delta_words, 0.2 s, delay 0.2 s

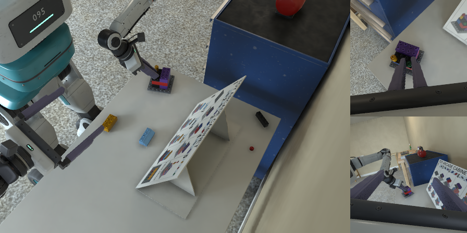R -215 697 498, 59 7 80, 73 37 -57, 128. L -47 983 892, 54 82 19, 34 0 -94, 15. Base. Camera 1824, 3 82 57, 100 -4 0

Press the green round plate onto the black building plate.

R right 0 L down 6 near 1 tipaway 0 close 15
